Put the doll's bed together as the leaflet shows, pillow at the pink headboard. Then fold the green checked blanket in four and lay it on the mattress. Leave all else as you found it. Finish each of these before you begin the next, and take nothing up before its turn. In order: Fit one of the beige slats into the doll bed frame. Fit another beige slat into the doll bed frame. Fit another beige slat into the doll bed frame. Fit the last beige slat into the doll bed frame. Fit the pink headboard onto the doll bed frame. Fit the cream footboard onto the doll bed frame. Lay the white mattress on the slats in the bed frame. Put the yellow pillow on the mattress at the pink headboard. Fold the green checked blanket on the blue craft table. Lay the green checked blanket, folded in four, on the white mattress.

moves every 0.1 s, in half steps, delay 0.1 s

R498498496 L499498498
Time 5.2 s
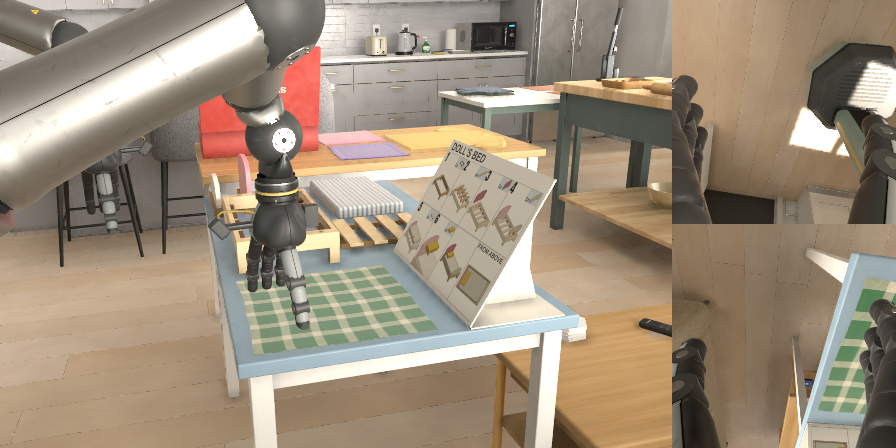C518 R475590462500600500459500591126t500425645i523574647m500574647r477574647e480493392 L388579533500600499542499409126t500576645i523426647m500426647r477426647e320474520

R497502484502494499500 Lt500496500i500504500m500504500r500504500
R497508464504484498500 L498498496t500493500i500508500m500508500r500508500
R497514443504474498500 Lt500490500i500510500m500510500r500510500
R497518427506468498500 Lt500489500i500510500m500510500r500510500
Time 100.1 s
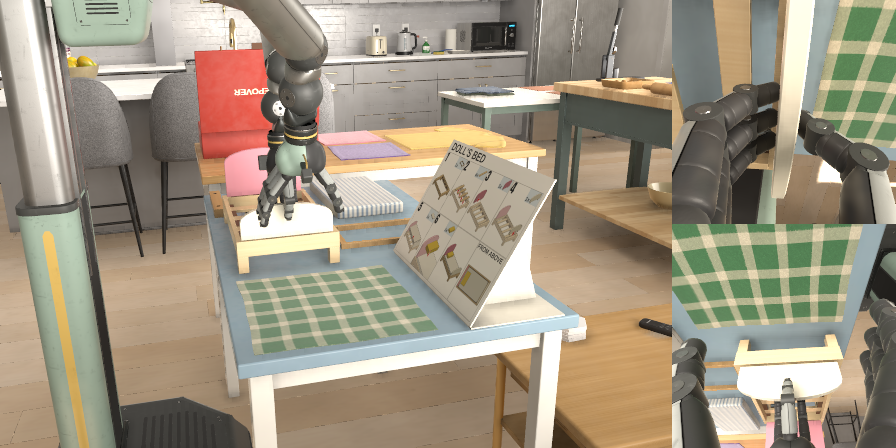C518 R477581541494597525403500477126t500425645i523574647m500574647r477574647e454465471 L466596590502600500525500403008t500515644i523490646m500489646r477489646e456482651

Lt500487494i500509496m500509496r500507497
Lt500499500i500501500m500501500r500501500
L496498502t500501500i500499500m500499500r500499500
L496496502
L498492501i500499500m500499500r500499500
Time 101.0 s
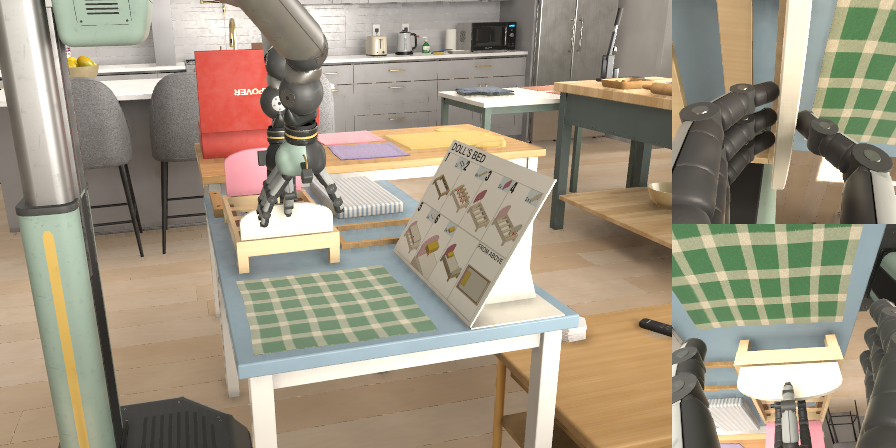C518 R477581541494597525403500477126t500425645i523574647m500574647r477574647e453465471 L465592590502600500525500403014t500518644i523486647m500486647r477486646e457479652

R483462551498502494500 L499450503t500514501i500486500m500486500r500487500
R476448571495500493500 L509462516500502500500t500513500i500487500m500488500r500487500
R473440584494502492500 L523472533500504500500t500513500i500488500m500488500r500488500
R471436589494502492500 L539472550501506502500t500513500i500488500m500488500r500488500
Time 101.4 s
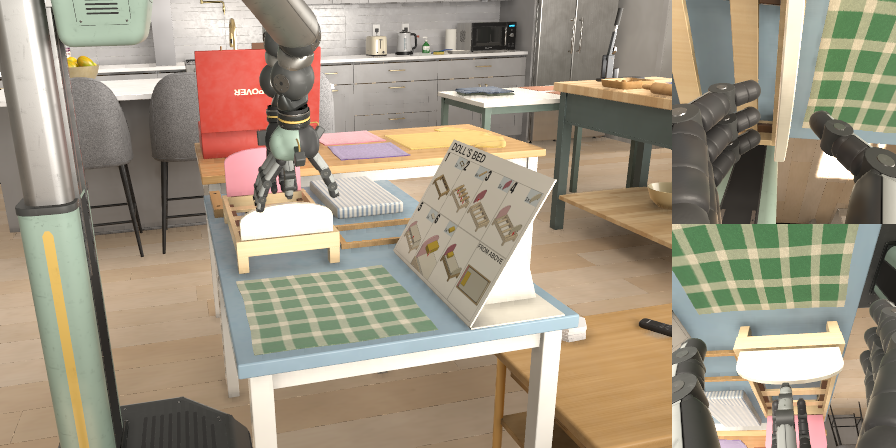C518 R473572553498597523403503478126t500425645i523574647m500574647r477574647e460463476 L467581593502600501524500403047t500534645i523469647m500469647r477469646e459471657

R471438589494502492500e565478570 L549464564501508502500t500513500i500488500m500488500r500488500
R472438591494502492500e573472588 L556460569500508500500t500511500i500490500m500490500r500489500
R475440594494502492500 L557458571498508501500t500506500i500493500m500493500r500493500
R483446597494502492500 L555458572498508501500
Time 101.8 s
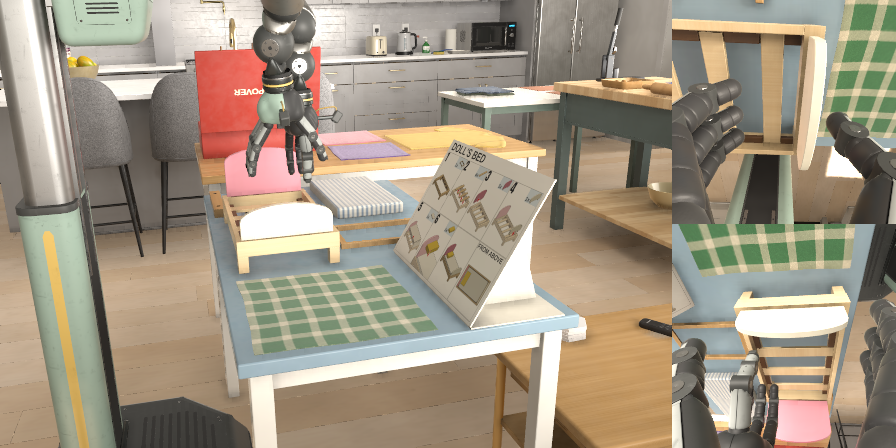C518 R469560570504598519403508479126t500425645i523574647m500574647r477574647e471459489 L477575604502600501519500402071t500546645i523457647m500457647r477457647e459465665

R491454600495502493500e557466630 L555458572500508500500
R497460604496502491500e545462638 L557458571500508500500
R506468604496502491500 L556458569500508500500
R511474606494502492500 L555458572500508500500
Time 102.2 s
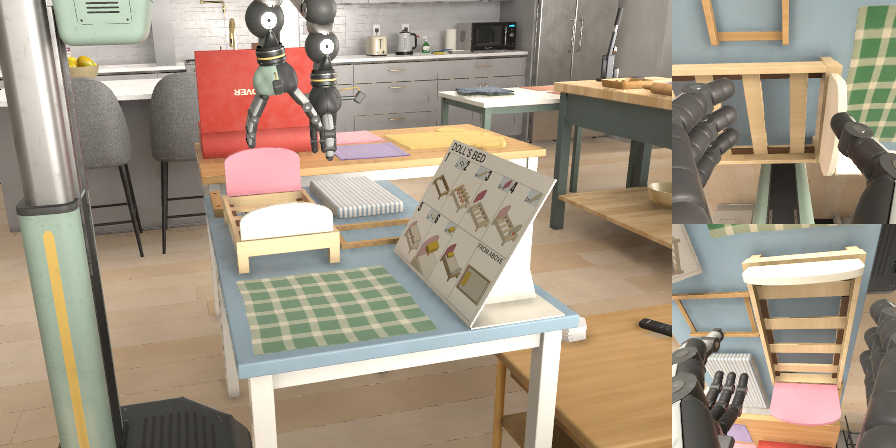C518 R468549594512598515403515480126t500425645i523574647m500574647r477574647e485450525 L492565621501600500512500401077t500548645i523454647m500454647r477454646e456455677

R518476608494502492500e508476623 L558456573500508500500
R518480608496502491500e493458625 L557458571501508502500
R520480607496502491500e484460618 L556458569502510499500
R521480602496502491500e479482607 L554458570502510499500
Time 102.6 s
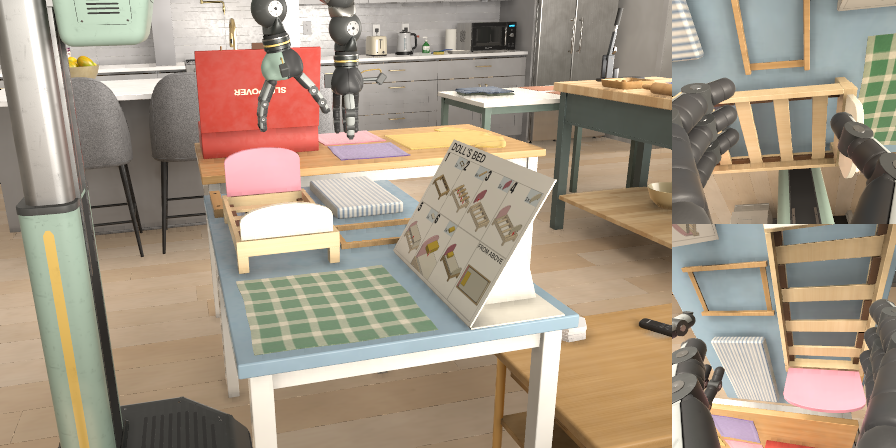C518 R472545618518598511404520481126t500425645i523574647m500574647r477574647e484443553 L505556637500600500506500400077t500548645i523454647m500454647r477454646e455449682

R521480602496502491500e474492601 L554458570500508500500
R520480600496502491500e462478604 L555460566500508500500
R518480597497502493500e454470599 L551464563500508500500
R514484577497502493500 L538468547502506499500
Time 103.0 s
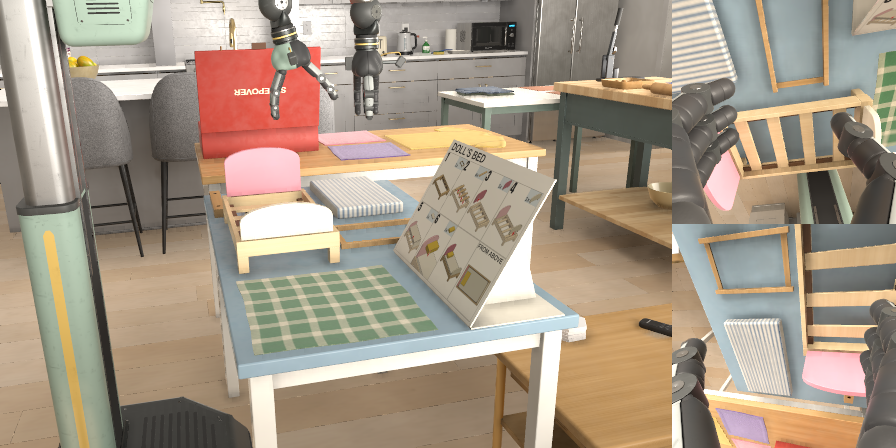C518 R478540641524597506405525482126t500425645i523574647m500574647r477574647e476438575 L518547652500600499499499400077t500548645i523454647m500454647r477454646e455445681

R511488554 L525476533
R505492526 L513486514502502499500
R502496504501500497500
hold
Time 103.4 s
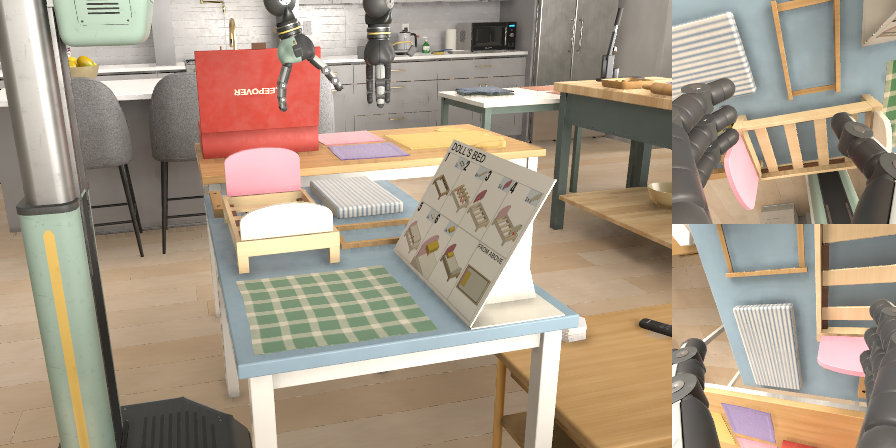C518 R480539651527596505405527482126t500425645i523574647m500574647r477574647e472438583 L523544659500600500496500400077t500548645i523454647m500454647r477454646e455444679

hold
L497498499
hold
B501503500
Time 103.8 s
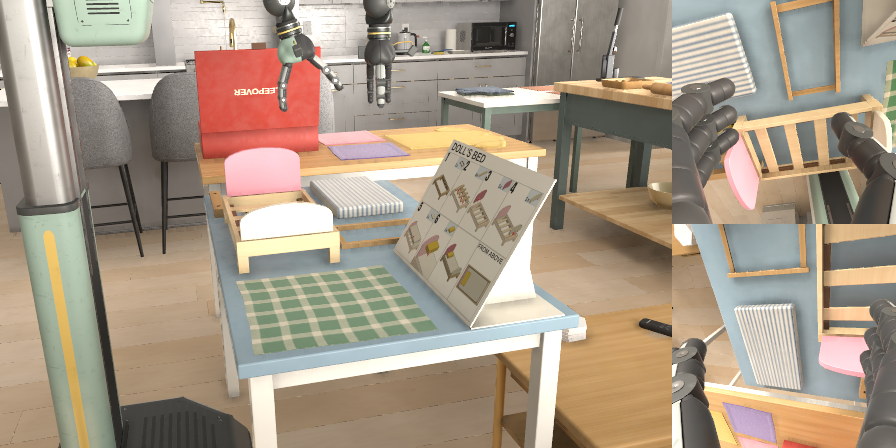C518 R480539651527596505406528482126t500425645i523574647m500574647r477574647e472438583 L523544659500600500497500400077t500548645i523454647m500454647r477454646e455444679

B506510502
B513520504
B520530506
B525539508
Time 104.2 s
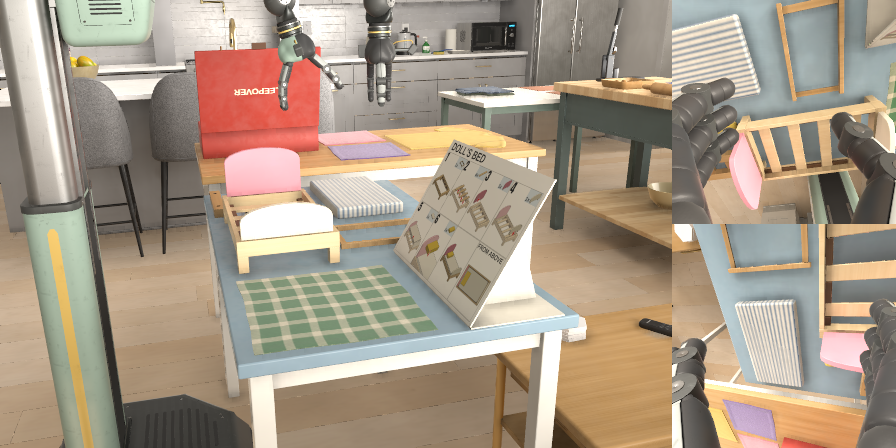C518 R481538655528596506406528482126t500425645i523574647m500574647r477574647e474438588 L524543663500600501497501400077t500548645i523454647m500454647r477454646e456444684

B530546509
B533551510
B534553511
B533552511
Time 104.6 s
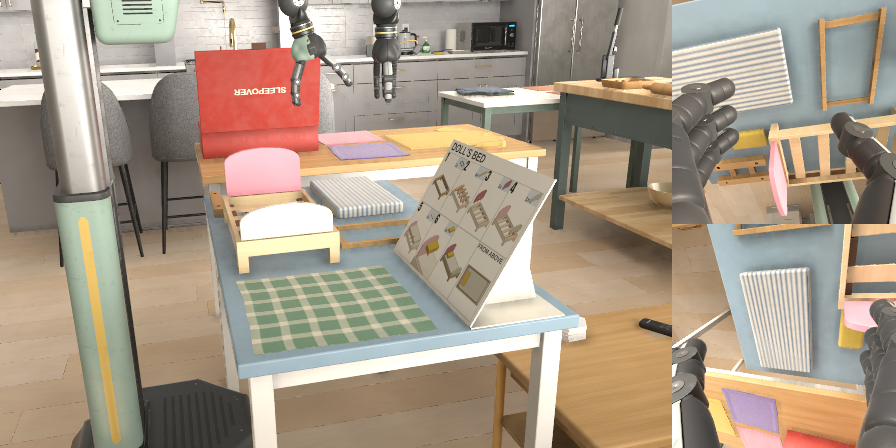C518 R489539685527596506406528479126t500425645i523574647m500574647r477574647e484438620 L532544695500600500500500400077t500548645i523454647m500454647r477454646e463444715

B533550510
L495496493500500500500 B530545509
B525539508
L498498494 B519531506
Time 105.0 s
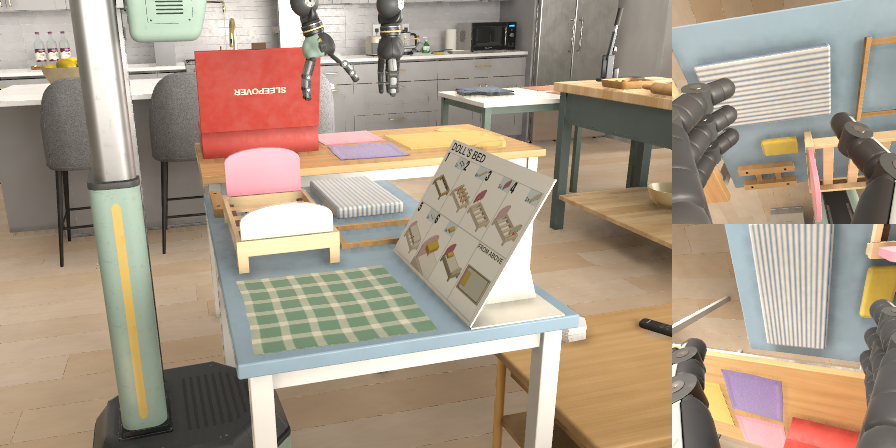C518 R494539713527596507407528476126t500425645i523574647m500574647r477574647e491438646 L537544724500600500503500400077t500548645i523454647m500454647r477454646e467444741

B514522504
B508511502
hold
hold
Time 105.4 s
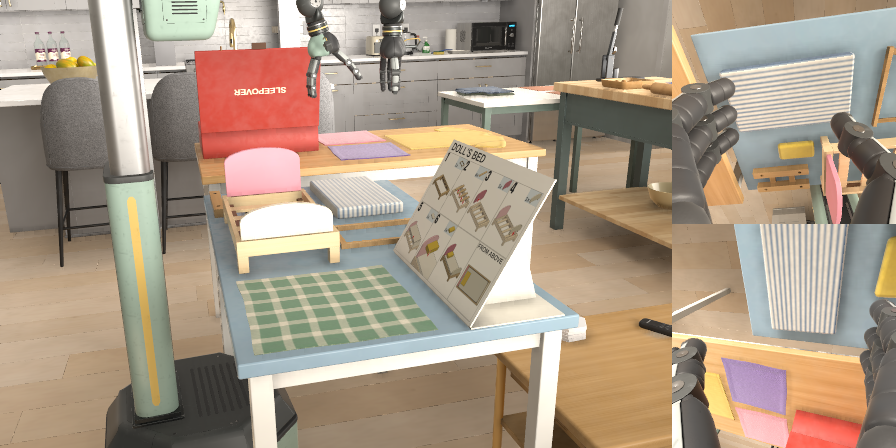C518 R496539724527596507407528475126t500425645i523574647m500574647r477574647e493438653 L538544735500600500504500400077t500548645i523454647m500454647r477454646e469444748

hold
hold
hold
hold
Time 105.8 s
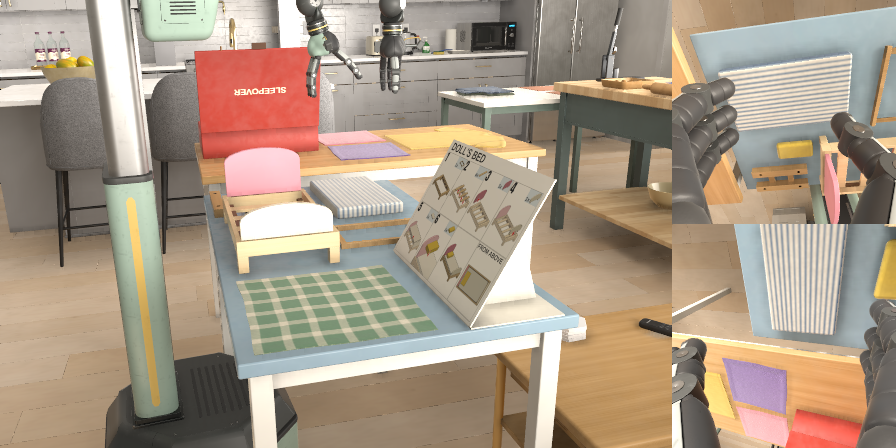C518 R496538722527596507407528475126t500425645i523574647m500574647r477574647e493438654 L538543733500600500504500400077t500548645i523454647m500454647r477454646e469444748

hold
hold
hold
hold
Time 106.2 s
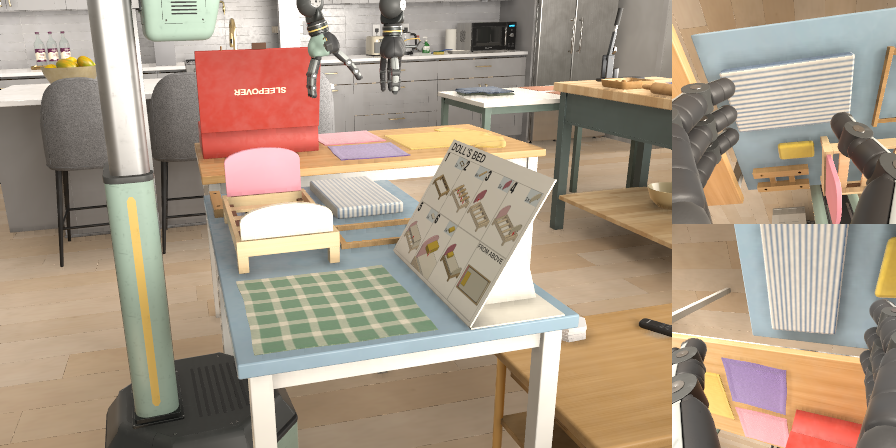C518 R496539723527596507407528475126t500425645i523574647m500574647r477574647e493438654 L538544734500600500504500400077t500548645i523454647m500454647r477454646e469444748

R497502499 L497502499
R497510499e500514500 L497510499e503516492
R499520498e502524499 L497520499e503526492
R499528498e502532499 L497528499e504536494
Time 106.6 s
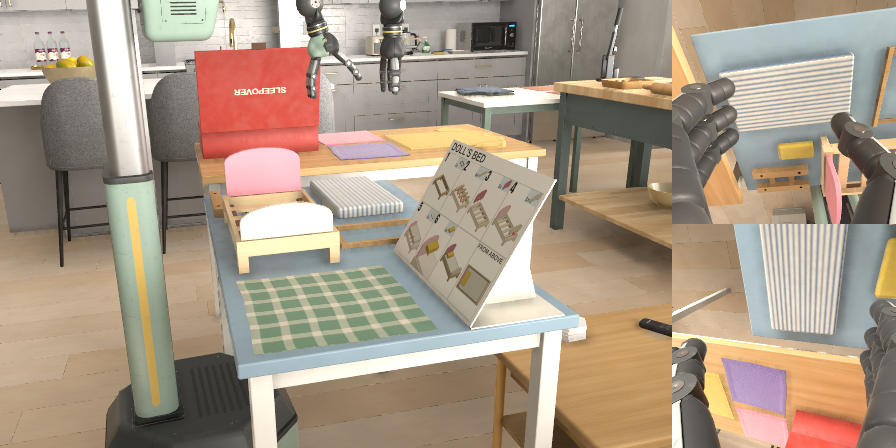C518 R496540722527596507407528475126t500425645i523574647m500574647r477574647e493439654 L538545734500600500504500400077t500548645i523454647m500454647r477454646e469445748

R499536498e501538502 L498534496e504542494
R498546496e501546502 L497544497e505548491
R498544496e500546500 L497544497e505548491
R497540497e502546499 L497542497e503548492
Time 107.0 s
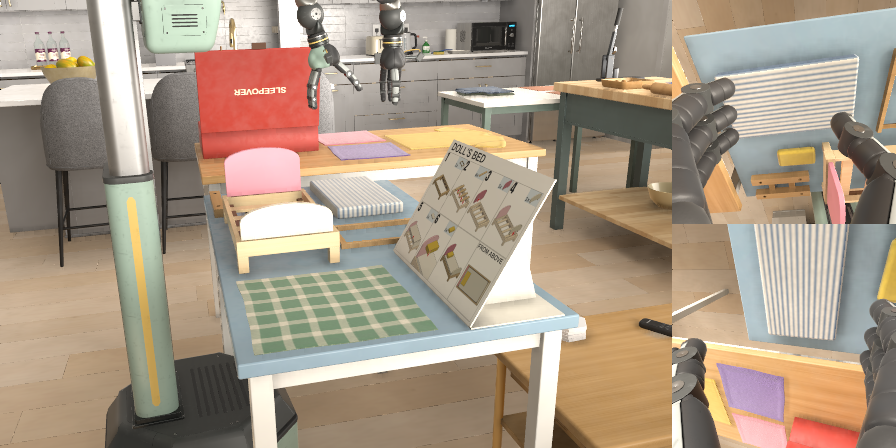C518 R496548723527596507407528475126t500425645i523574647m500574647r477574647e493447654 L538553734500600500504500400077t500548645i523454647m500454647r477454646e469453748

R497538497e502544499 L497538497e504546494
R498536496e500540500 L497534497e504544494
R499536498e500540500 L497536499e503544492
R497538499e500544500 L497538499e503546492
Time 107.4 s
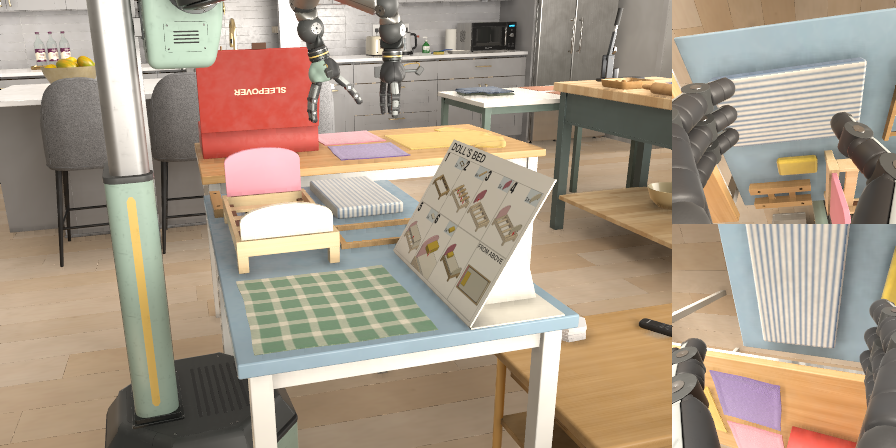C518 R496557722527596507407528475126t500425645i523574647m500574647r477574647e493456654 L538562734500600500504500400077t500548645i523454647m500454647r477454646e469462748

R498540496e500546500 L498540496e503548492
R498542496e502546499 L498542496e503550492
R499542498e500546500 L497542497e504550494
R499540498e500546500 L497540499e504548494
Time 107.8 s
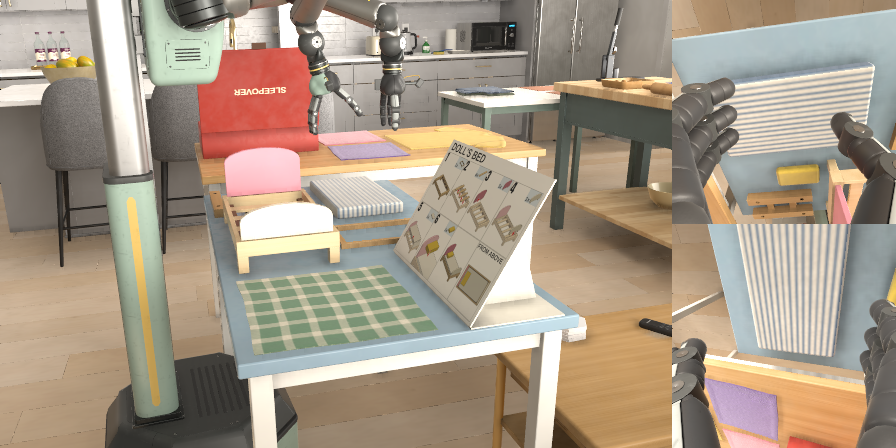C518 R496567722527596507407528475126t500425645i523574647m500574647r477574647e493465654 L538572734500600500504500400077t500548645i523454647m500454647r477454646e469472748

R498540496e500546500 L497540499e504548494
R498540496e500544500 L497540497e504548494
R499542498e500546500 L497542497e504548494
R497544499e500548500 L497544497e503550492
